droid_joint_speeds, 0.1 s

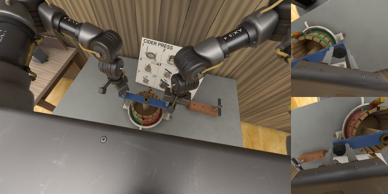R joints 102 5 -121 127 -59 -7 -148, 360 -86 962, 0 0 -100, 10 100 0, 37. L joints 96 26 -114 129 -70 -9 149, 389 188 962, 0 0 -100, 67 75 0, 37. Torso joints 822. Base. Camera 113 11 1498, 45 8 -89, 17 -99 0

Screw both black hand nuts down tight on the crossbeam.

[-0.08, 0.04, 0.05, -0.02, -0.09, -0.03, 2.00, 0.76, -0.01, 0.00, -0.03, -0.01, 0.03, -0.03, -2.08, 1.00, 0.012, 0.000, 0.000, 0.00]
